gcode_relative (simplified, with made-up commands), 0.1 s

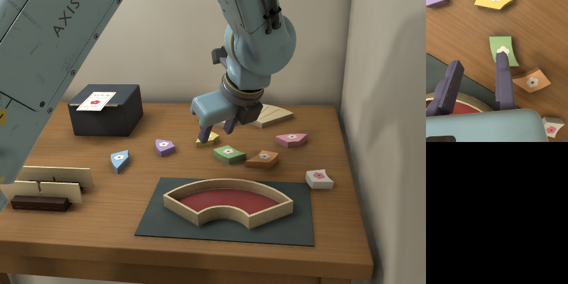R 582 -183 66, 34 32 -88, 69 -73 0, 42. Camera -90 -276 403, 87 15 -47, 15 -99 -5

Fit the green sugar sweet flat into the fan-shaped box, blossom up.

G4 P0
